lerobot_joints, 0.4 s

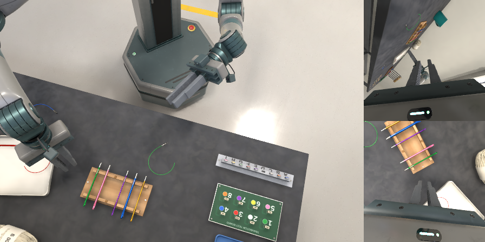R joints 92 73 -92 80 89 -78 -1, 623 -636 920, 21 -1 -98, 14 -99 4, 17. L joints 33 -11 -30 96 -125 53 -68, 628 -277 1010, 30 -95 -5, 79 22 58, 22. Torso joints 653. Camera 947 -422 1775, -31 17 -94, 48 88 0
{"right_j1.pos": 92.3, "right_j2.pos": 72.8, "right_j3.pos": -91.8, "right_j4.pos": 79.7, "right_j5.pos": 88.6, "right_j6.pos": -78.5, "right_j7.pos": -1.4, "right_grip.pos": 13, "left_j1.pos": 33.3, "left_j2.pos": -11.4, "left_j3.pos": -30.5, "left_j4.pos": 96.0, "left_j5.pos": -125.0, "left_j6.pos": 53.0, "left_j7.pos": -68.3, "left_grip.pos": 18, "t1.pos": 653.3}

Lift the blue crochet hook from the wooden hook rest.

{"right_j1.pos": 92.9, "right_j2.pos": 58.8, "right_j3.pos": -93.5, "right_j4.pos": 79.8, "right_j5.pos": 75.3, "right_j6.pos": -78.6, "right_j7.pos": 47.5, "right_grip.pos": 16, "left_j1.pos": 33.1, "left_j2.pos": -12.7, "left_j3.pos": -26.8, "left_j4.pos": 94.6, "left_j5.pos": -117.7, "left_j6.pos": 59.7, "left_j7.pos": -16.1, "left_grip.pos": 18, "t1.pos": 653.3}
